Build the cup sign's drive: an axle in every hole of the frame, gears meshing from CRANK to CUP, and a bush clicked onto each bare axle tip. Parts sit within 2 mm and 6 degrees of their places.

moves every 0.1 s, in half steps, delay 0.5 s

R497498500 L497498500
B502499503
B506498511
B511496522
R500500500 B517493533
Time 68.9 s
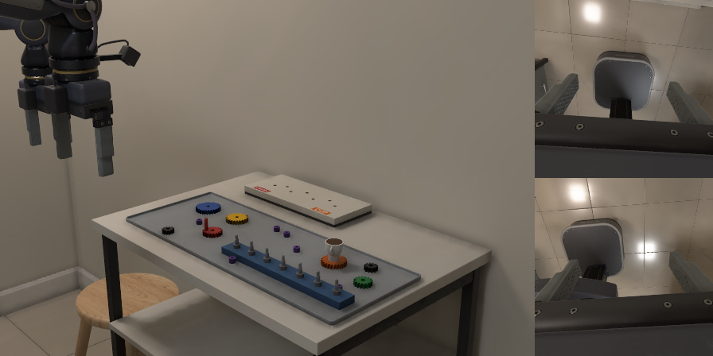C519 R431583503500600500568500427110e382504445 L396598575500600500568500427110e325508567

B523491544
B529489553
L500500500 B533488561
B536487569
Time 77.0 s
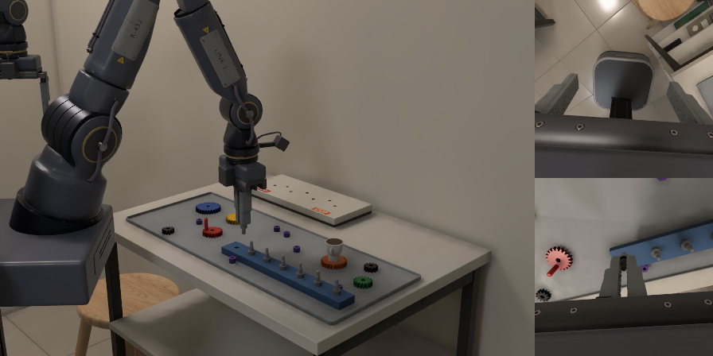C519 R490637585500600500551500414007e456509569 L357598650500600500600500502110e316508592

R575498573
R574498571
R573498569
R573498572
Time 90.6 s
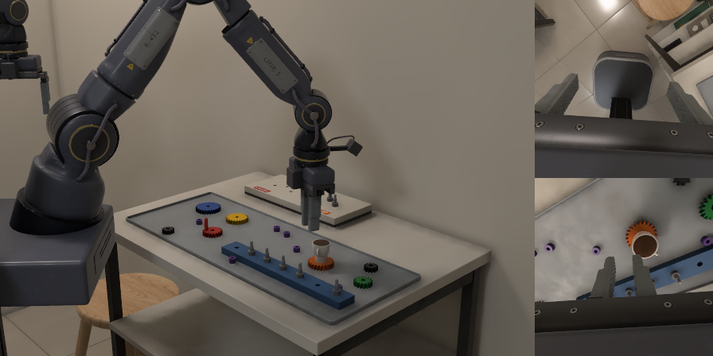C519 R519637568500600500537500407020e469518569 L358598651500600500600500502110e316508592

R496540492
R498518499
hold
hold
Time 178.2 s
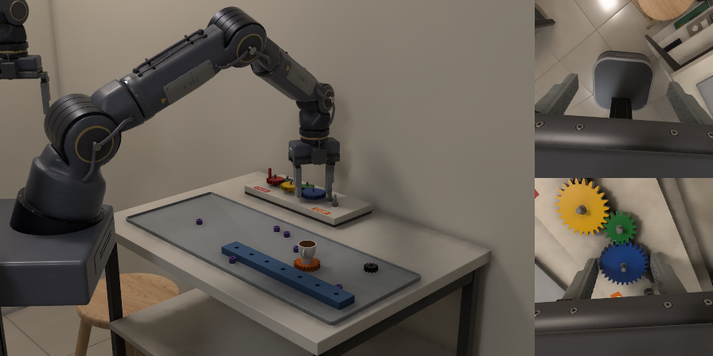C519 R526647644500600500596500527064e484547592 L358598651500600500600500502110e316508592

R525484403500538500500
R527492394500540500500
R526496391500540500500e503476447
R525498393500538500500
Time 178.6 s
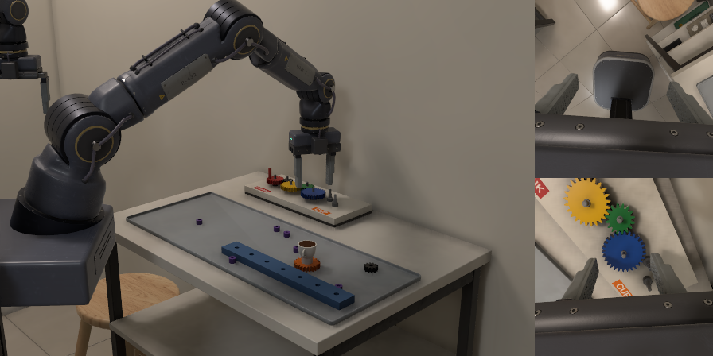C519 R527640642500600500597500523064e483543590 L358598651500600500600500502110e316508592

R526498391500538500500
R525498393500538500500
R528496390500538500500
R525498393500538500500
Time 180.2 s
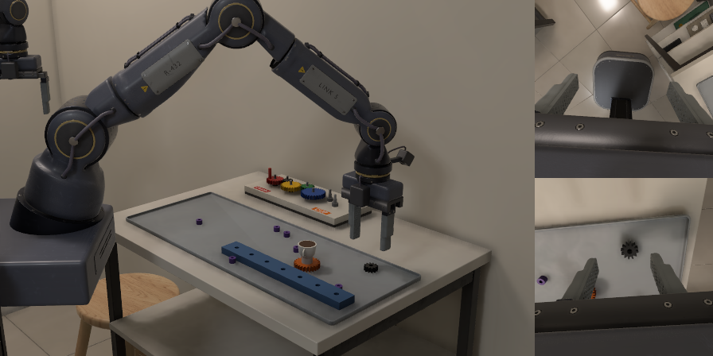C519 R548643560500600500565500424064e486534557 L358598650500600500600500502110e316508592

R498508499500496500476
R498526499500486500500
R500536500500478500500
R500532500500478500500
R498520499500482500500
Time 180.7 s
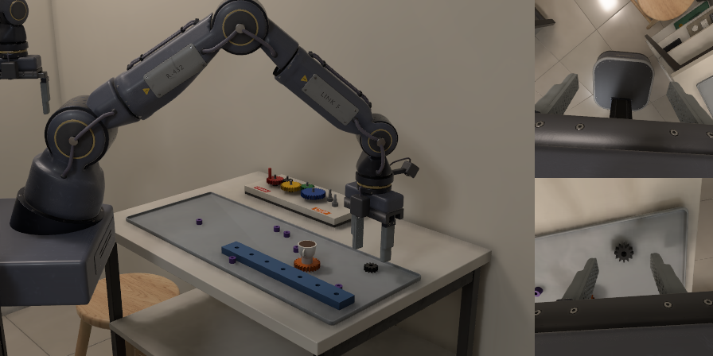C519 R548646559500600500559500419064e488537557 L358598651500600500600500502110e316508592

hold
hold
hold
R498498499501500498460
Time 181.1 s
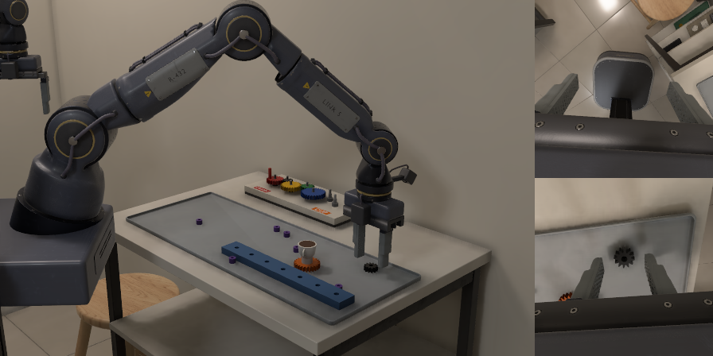C519 R548651559500600500566500425043e490540557 L358598651500600500600500502110e316508592

hold
hold
hold
hold
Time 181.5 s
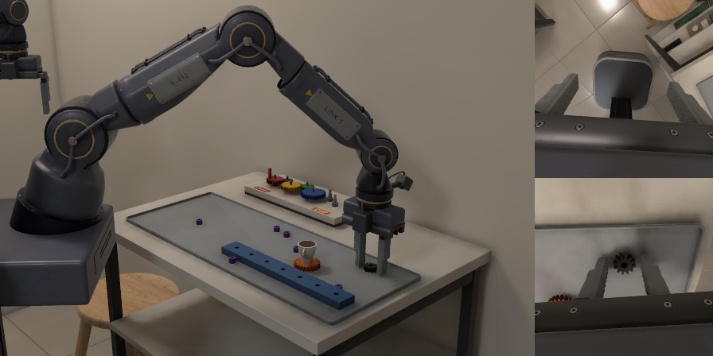C519 R548654559499600500572500430040e491542556 L358598651500600500600500502110e316508592

hold
hold
hold
R498492499
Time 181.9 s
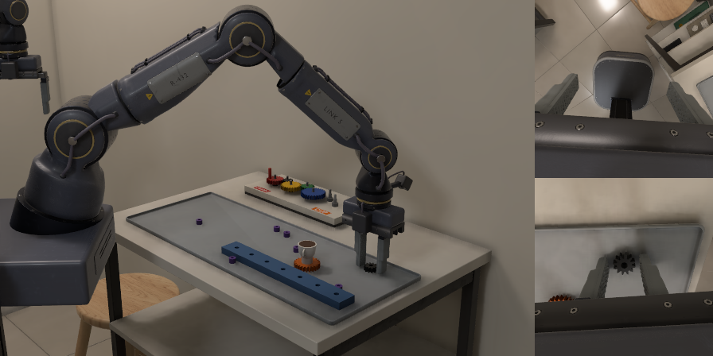C519 R548654559500600500572500430030e491542556 L358598651500600500600500502110e316508592

R498478499
R498458503500508500500
R496436512500520500500
R494432533500530500500
R492438562500536500500
R489458585499536502500e483482538
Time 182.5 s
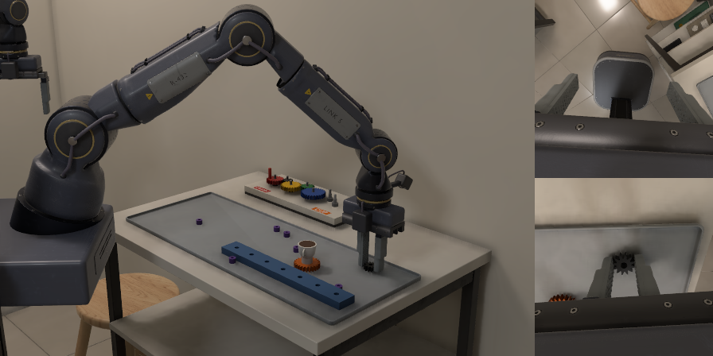C519 R548653559500600500572500430025e490541556 L358598651500600500600500502110e316508592

R487476599500536500500
R485492600500534500500
R486498603500534500500
R487500601500534500500
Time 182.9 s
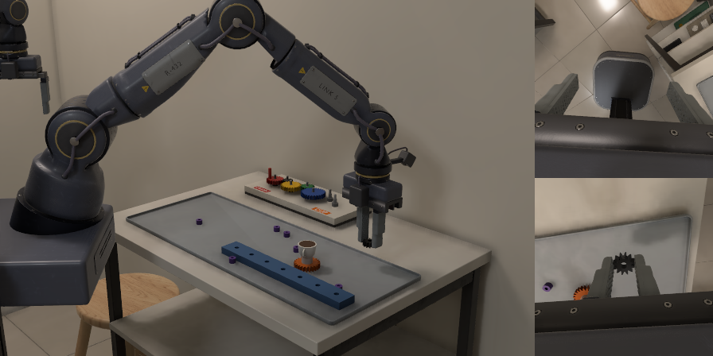C519 R548641564500600500560500420025e486535559 L357598650500600500600500502110e316508592

R488498600503534500500
R486498603502536501500
R486498603500536500500
R486498603500536500500
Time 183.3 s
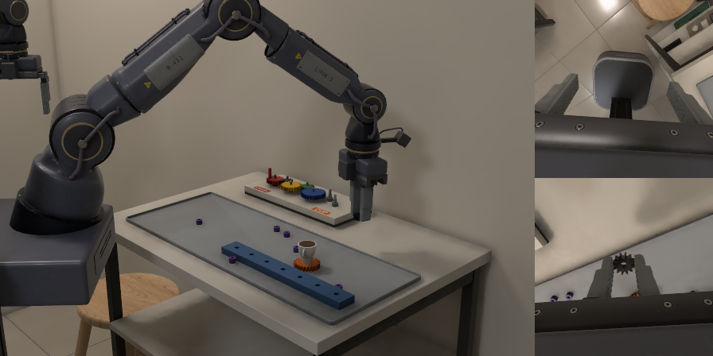C519 R545637588500600499534500406025e483533570 L358598651500600500600500502110e316508592

R488498600501534498500
R487498599501536498500
R486500593500536500500
R487502581500534500500
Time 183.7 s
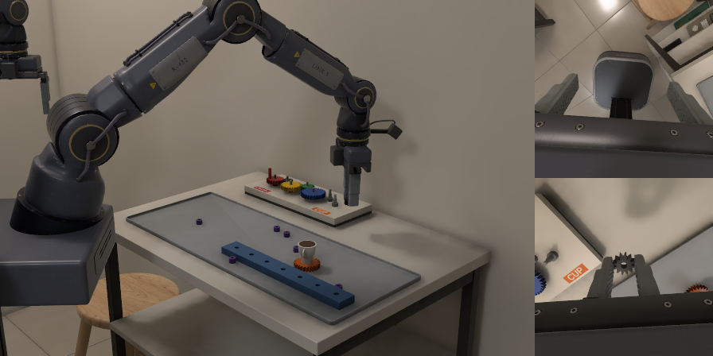C519 R543637607499600500513500401025e483535578 L358598651500600500600500502110e316508592

R492504559501528498500
R493504538501520498500
R496500515
R499498502
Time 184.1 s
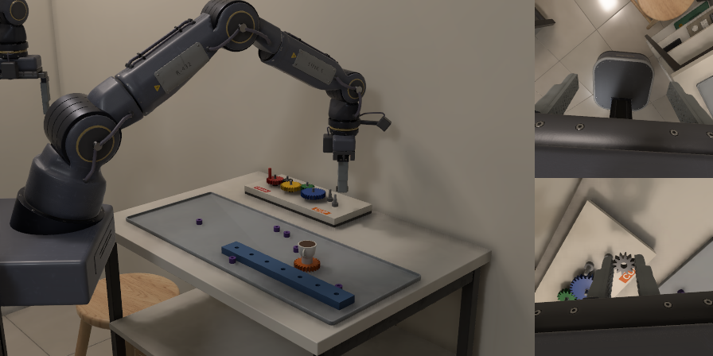C519 R541637628500600500487500401025e481541590 L358598651500600500600500502110e316508592

R498496499502500501500
hold
R498498496500500500500
R493500499
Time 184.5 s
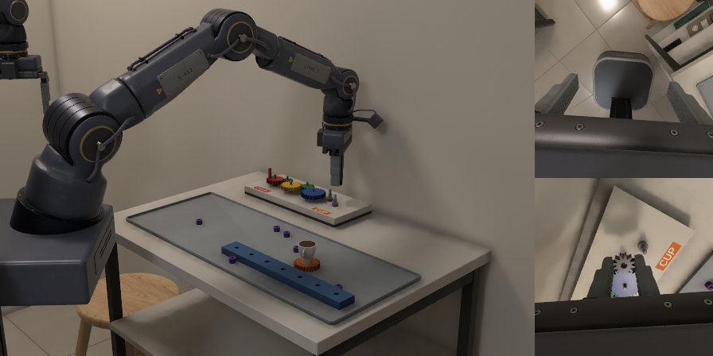C519 R539638640500600500470500405025e480547598 L358598651500600500600500502110e316508592

R483506502
R479510504
R485510503
R492512501
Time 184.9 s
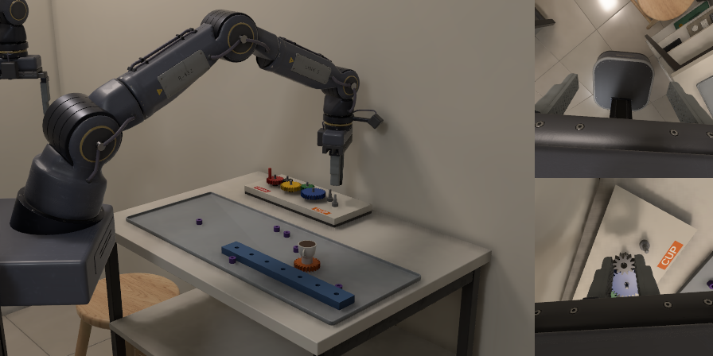C519 R539638640500600500470500405025e480547599 L358598651500600500600500502110e316508592

R497516498
R497518498
R497516498
R497512498
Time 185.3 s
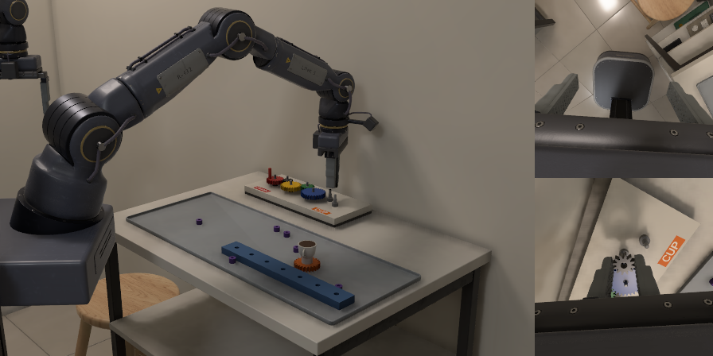C519 R536640641500600500470500405025e479546599 L358598651500600500600500502110e316508592

R498506499
hold
hold
hold
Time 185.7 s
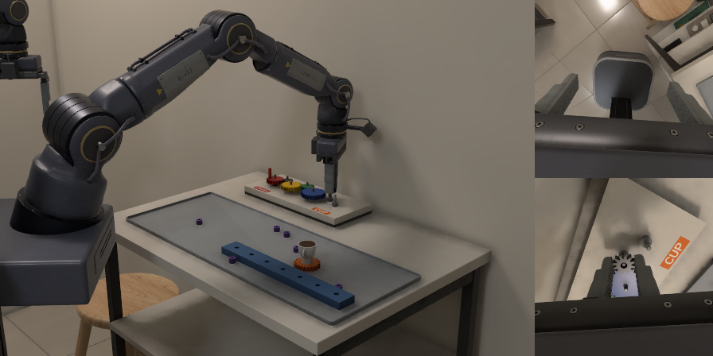C519 R536644641500600500470500405025e480548600 L358598651500600500600500502110e316508592

R498504499
R500512497
hold
hold
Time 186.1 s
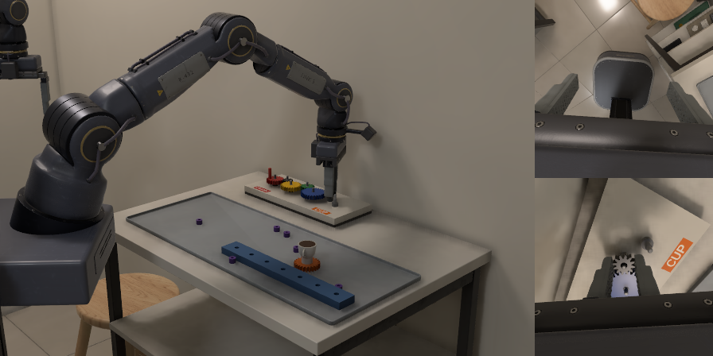C519 R536645641500600500470500405025e480549600 L358598651500600500600500502110e316508592

R497500498500500500510
R497500498500500500507
hold
hold
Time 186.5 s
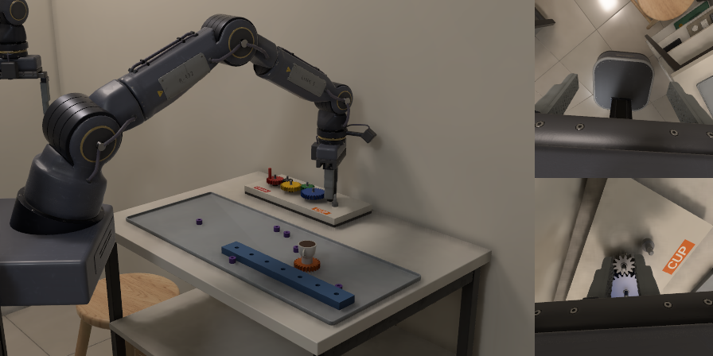C519 R536647641500600500470500405025e480550600 L358598651500600500600500502110e316508592

R498500499
hold
R498494499
R497474498
R498452493500498500500
R492448468500490500500
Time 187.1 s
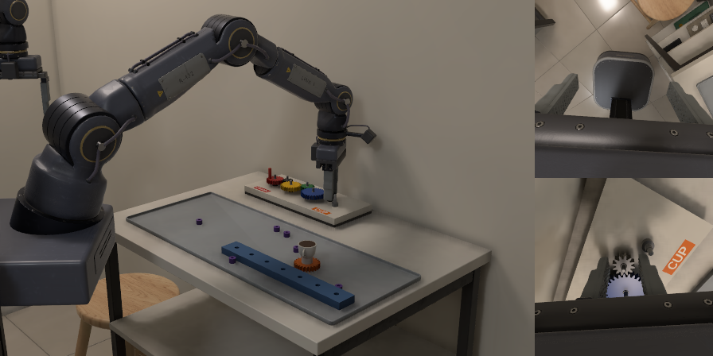C519 R536647641500600500470500405035e480550600 L358598651500600500600500502110e316508592

R484458439500478500500
R479474413500474500500e493436441
R475486399500472500500e492440435
R474494391500472500500
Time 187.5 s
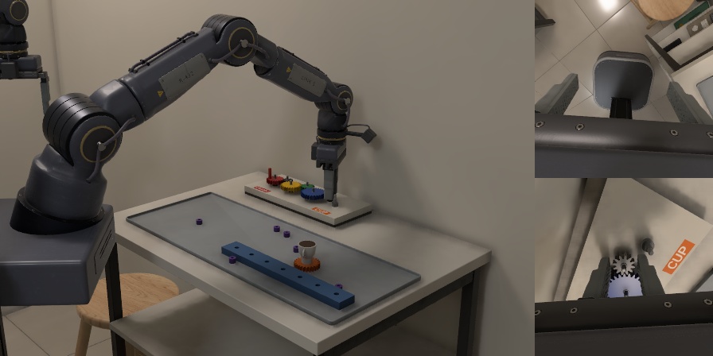C519 R536644641499600500470500405032e480547600 L358598651500600500600500502110e316508592

R474496394500472500500
R474498394500474500500
R472498392500474500500
R474498394500474500500
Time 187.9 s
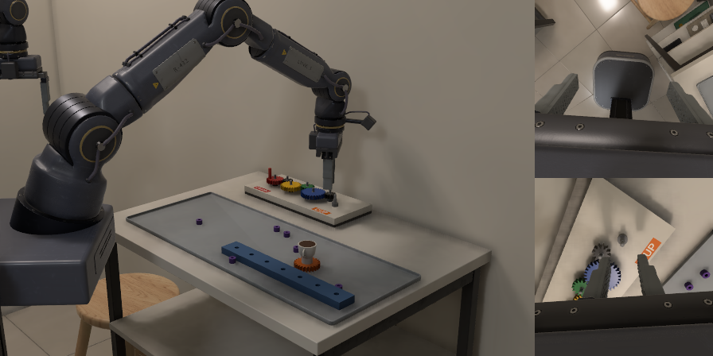C519 R534637630500600500482500402032e478537592 L358598651500600500600500502110e316508592

R474498394500472500500
R474498394500472500500
R472498392498474499500
R475500399497474500500
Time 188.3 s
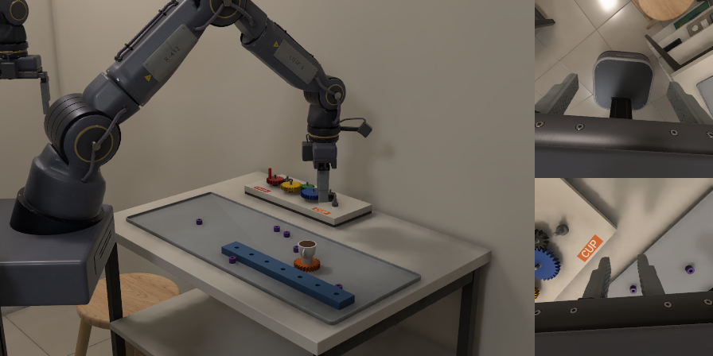C519 R528637608500600500502500400032e475527579 L358598651500600500600500502110e316508592

R476504408499472502500
R483512428500476500500
R486516446500480500500
R492510474500488500500
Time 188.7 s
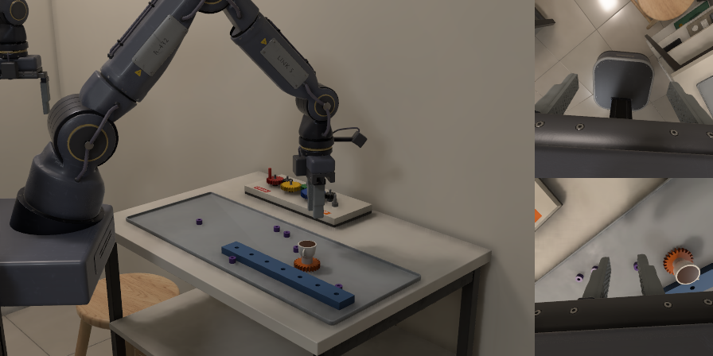C519 R523637586500600501522501402032e472520569 L358598651500600500600500502110e316508592

hold
hold
R500498497500500500532
hold
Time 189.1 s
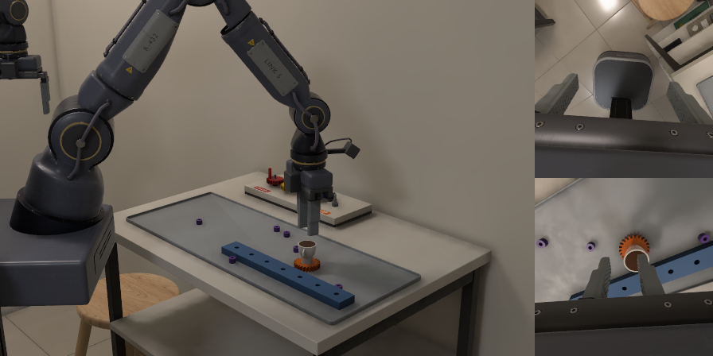C519 R518638567500600500540500408032e470518562 L358598651500600500600500502110e316508592

hold
hold
hold
hold
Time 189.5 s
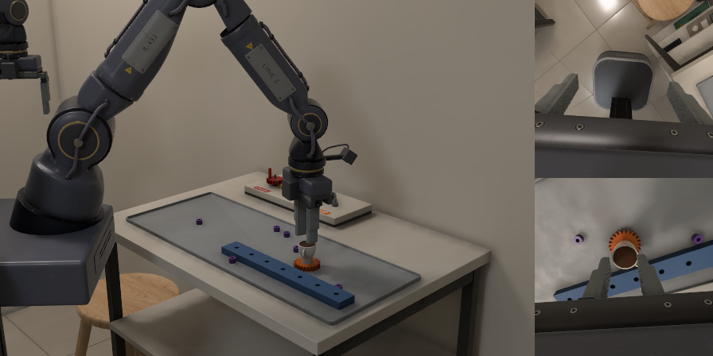C519 R517640564500600500545500410032e471518560 L358598651500600500600500502110e316508592

hold
hold
R498502499
R498520499500494500500
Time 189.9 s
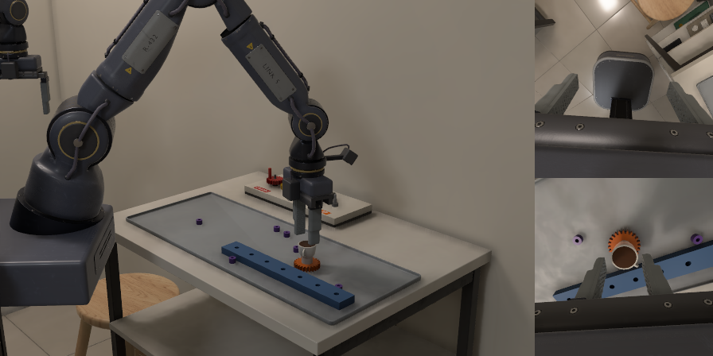C519 R518640564500600500545500410051e471518560 L358598651500600500600500502110e316508592

R501540498500488500500
R501550498500486500500
R500548497500486500500
R497540498500486500500
R498530499501486498500
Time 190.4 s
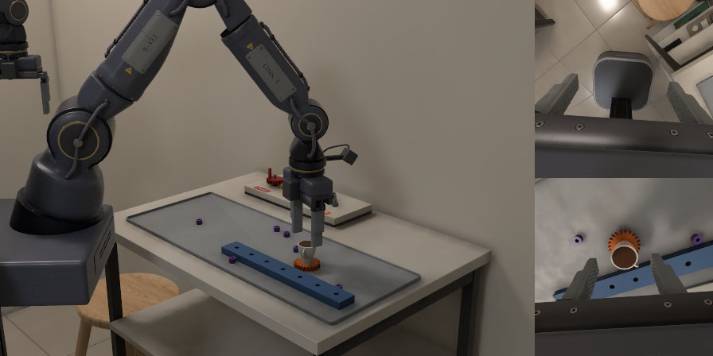C519 R518640564500600500545500411064e472519560 L358598651500600500600500502110e316508592

R498516499
hold
hold
hold
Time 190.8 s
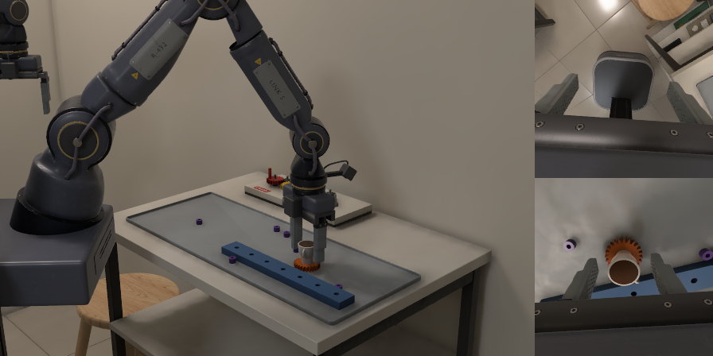C519 R518649564500600500553500415064e477524561 L358598651500600500600500502110e316508592

R498498499500500500460
R498498499500500500460
R498498499500500500460
R498498499500500500460
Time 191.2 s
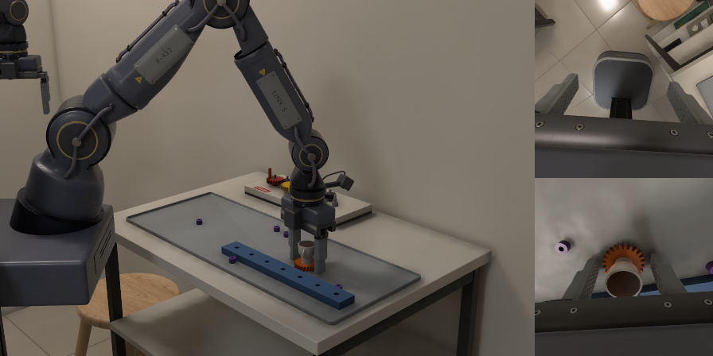C519 R518654564500600500558500418064e480527560 L358598651500600500600500502110e316508592

R498498499500500500490
R498498499500500500490
R500490497500500500490
R500478497
R500456503500494500500
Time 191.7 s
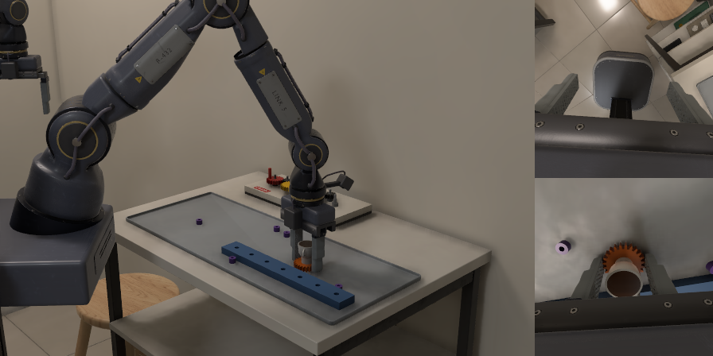C519 R518654564500600500558500418050e480527560 L358598651500600500600500502110e316508592

R502432514500482500500
R509426540500472500500
R517440572500468500500
R526462596500468500500e499502517
R528482608500468500500
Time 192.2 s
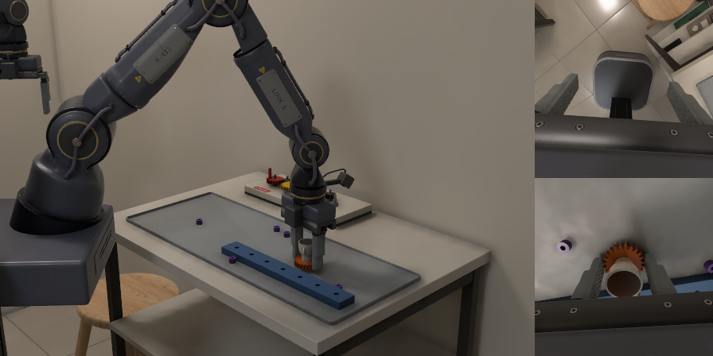C519 R518651564500600500558500419050e477524560 L358598651500600500600500502110e316508592

R528494608500470500500
R526498609501470498500
R528498611501470498500
R528498608500470500500
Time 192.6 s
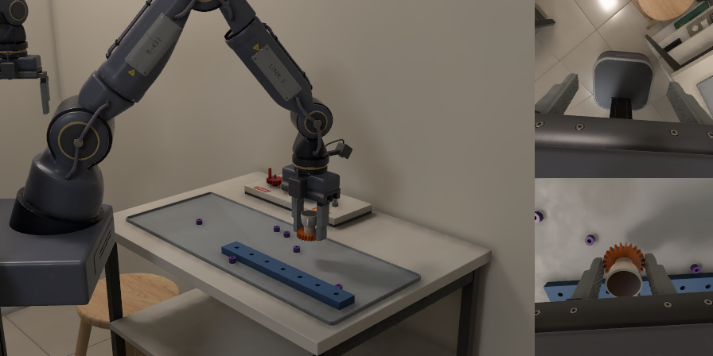C519 R520639572500600500571500429050e472519562 L357598650500600500600500502110e316508592

R528498608500470500500
R528498608501470498500
R527498605503468500500
R525498601502468501500
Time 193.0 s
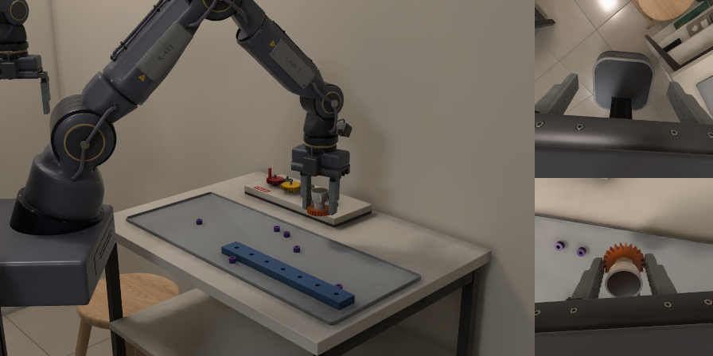C519 R527637595500600499585500447050e476524568 L358598651500600500600500502110e316508592

R522502586500472500500
R517504566501474498500
R510504539501482498500
hold
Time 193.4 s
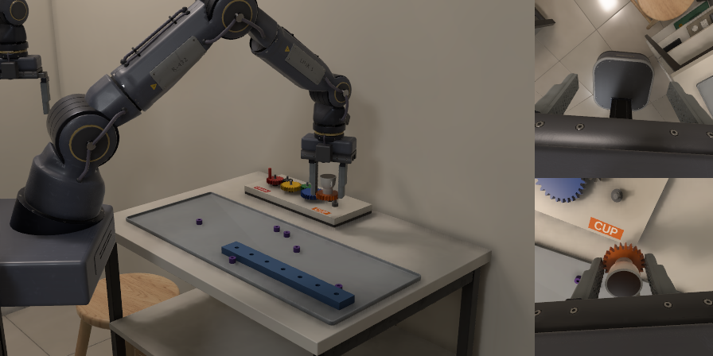C519 R533637618500600499594500467050e482534579 L358598651500600500600500502110e316508592

R499498502
hold
hold
R498498483
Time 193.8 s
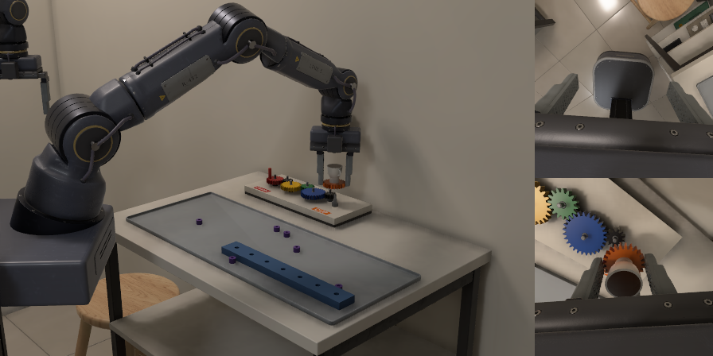C519 R538638636499600499599501488050e485546589 L358598651500600500600500502110e316508592

R496500469
R496502466
R497504475
R498508483
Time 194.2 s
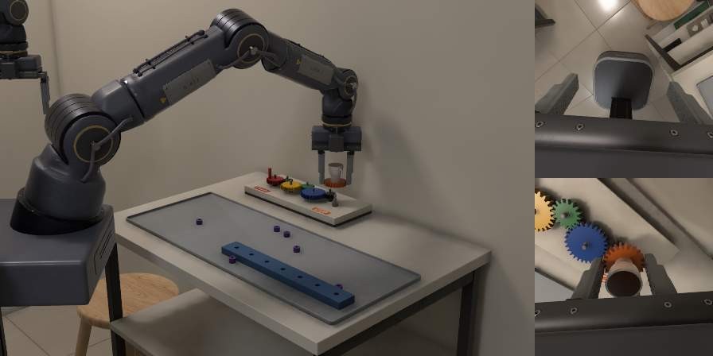C519 R538638639500600500600500491050e485548590 L358598650500600500600500502110e316508592

R497512490
R498516496
R498518499
R498516499
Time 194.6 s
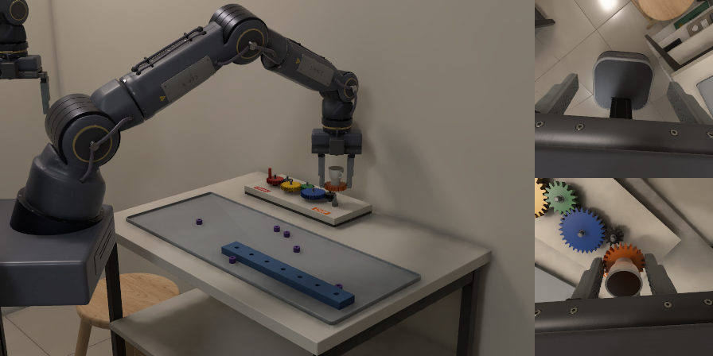C519 R538639634500600500600500491050e485545587 L358598650500600500600500502110e316508592

R497514498
R498508496
hold
R498498499
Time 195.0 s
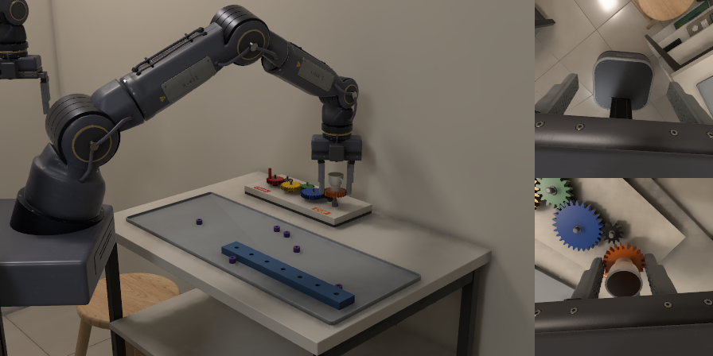C519 R538642632500600500600500491050e486546587 L358598651500600500600500502110e316508592

hold
hold
hold
R498504499
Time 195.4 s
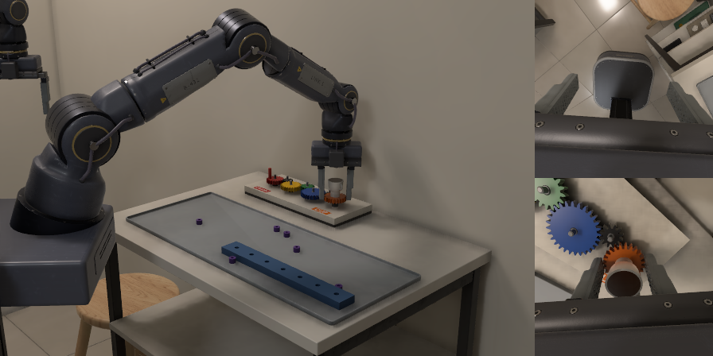C519 R538645632500600500600500491050e487547587 L358598651500600500600500502110e316508592

R498510499
R498510499
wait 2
R498500499500500500510
R498500499500500500506
hold
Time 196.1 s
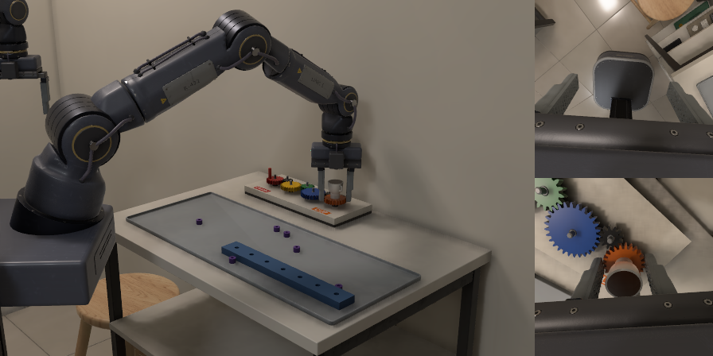C519 R538646632500600500600500491050e487548587 L358598651500600500600500502110e316508592

hold
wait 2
R498484496
R498460496
R498440499
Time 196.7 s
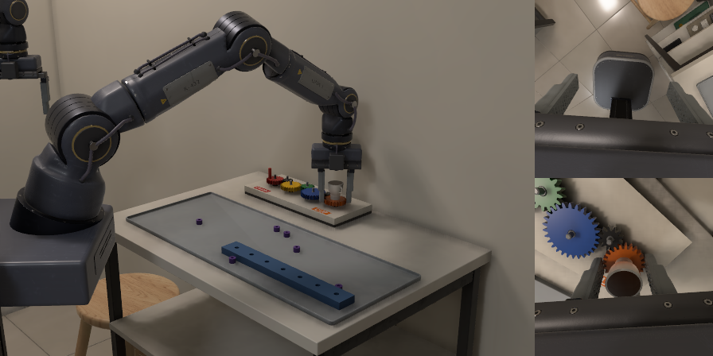C519 R538647632500600499600500491054e487549588 L358598651500600500600500502110e316508592

R497434500
R496444482500504500500
R495458451500512500500
R494472419500520500500
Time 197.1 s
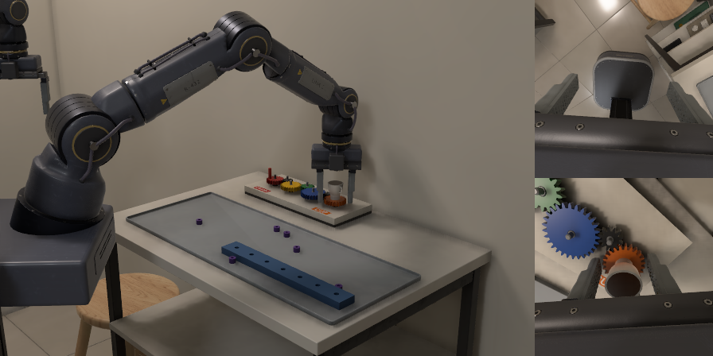C519 R538646632500600499600500491056e487548587 L358598651500600500600500502110e316508592

R492486400500522500500e489454443
R492494393500522500500
R492496393500522500500
R491498391500522500500
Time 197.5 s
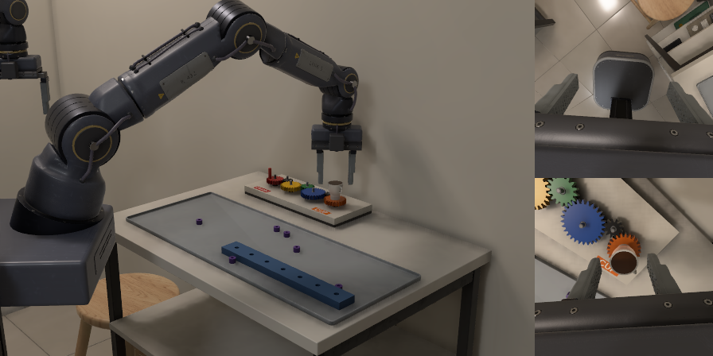C519 R538635631500600500600500490056e484542585 L358598651500600500600500502110e316508592

R489498390500520500500
R492498390500520500500
R492498390500522500500
R492498393500522500500
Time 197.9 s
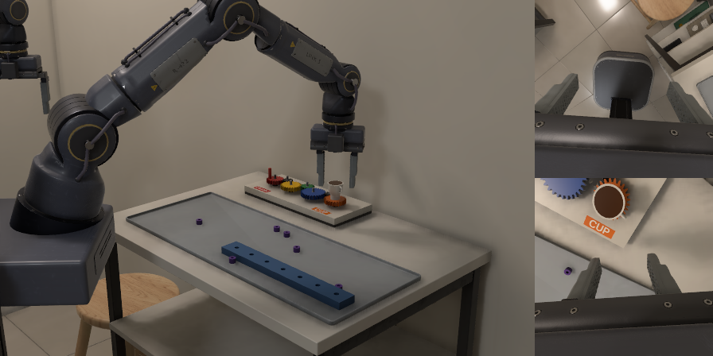C519 R537631613500600500597500476056e481532574 L358598650500600500600500502110e316508592

R491498391500522500500
R492498390500522500500
R491498394500520500500
R492502393500520500500
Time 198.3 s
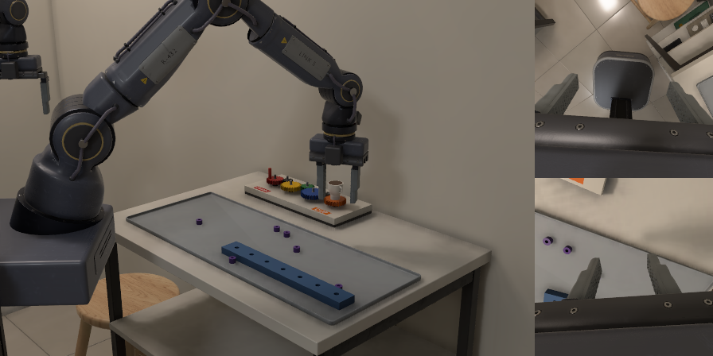C519 R535631590500600500592500461056e477525565 L358598651500600500600500502110e316508592

R492512393500522500500
R493530405500522500500
R493552424500522500500
R494562449500520500500
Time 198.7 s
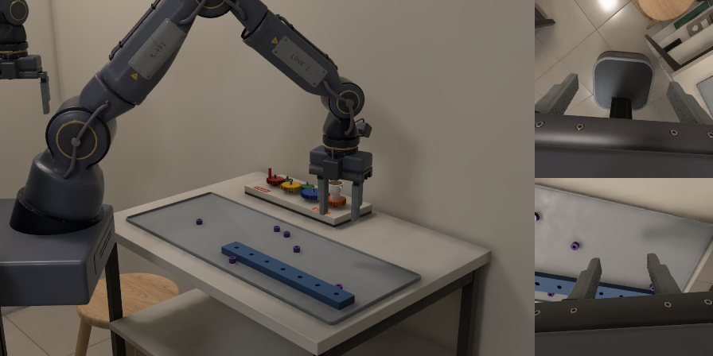C519 R534631568500600500585500447056e475521558 L358598651500600500600500502110e316508592

R497556475500518500500e528532484
R497538490498512499500e519522489
R498518496
hold
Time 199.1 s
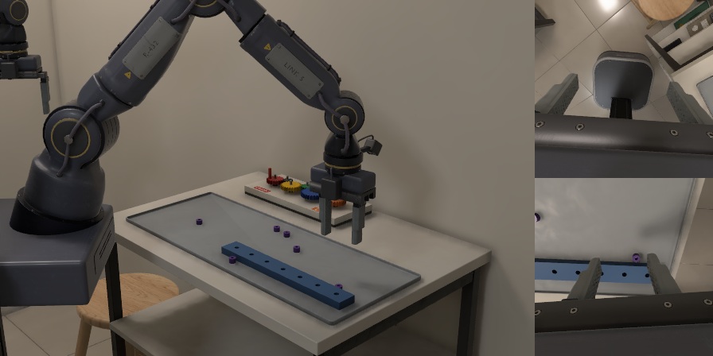C519 R532634546500600500575500434056e475522552 L358598650500600500600500502110e316508592

hold
hold
R498516499500500500471
R498534499
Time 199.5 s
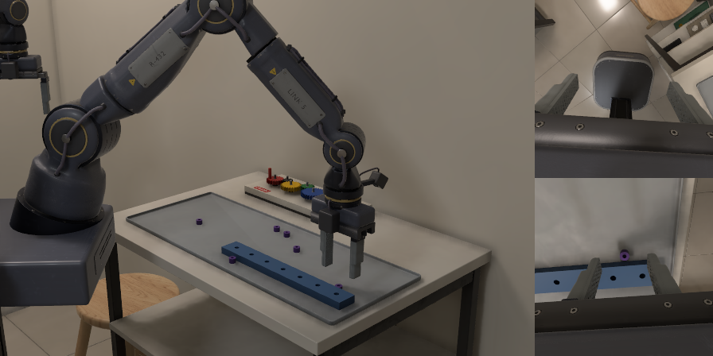C519 R532646539500600500566500425056e481528549 L358598650500600500600500502110e316508592

R498536499
R498526499
R498512499
R498504499
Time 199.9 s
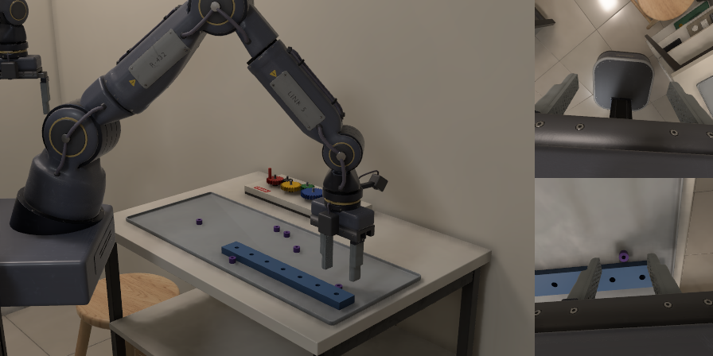C519 R532647539500600500566500425056e481529549 L357598650500600500600500502110e316508592

hold
hold
hold
hold
